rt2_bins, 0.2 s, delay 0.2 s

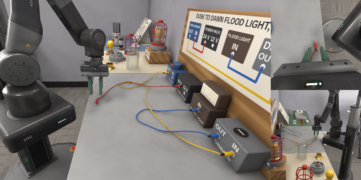R 213 208 834, 14 -16 -98, -75 -66 0, 30. Base. Camera 705 -166 1178, -52 71 -48, 79 62 5

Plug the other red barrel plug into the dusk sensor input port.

0 129 127 116 129 128 127 184 128 128 128
